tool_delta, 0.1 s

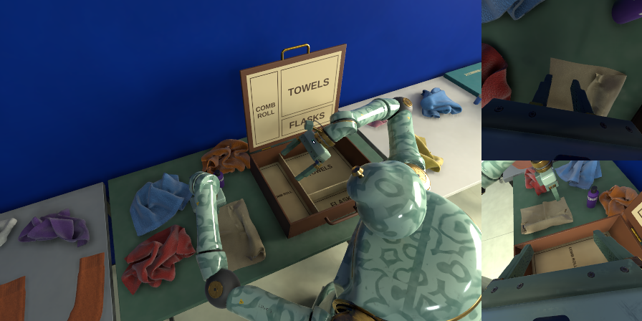R 142 723 607, -74 64 -22, -29 0 96, 110. L -149 877 515, -4 99 12, 92 -1 38, 35. Base. Camera 924, -3 75 66, 100 5 0

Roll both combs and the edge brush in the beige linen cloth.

R500500500 L506491502500501500500 B500500500
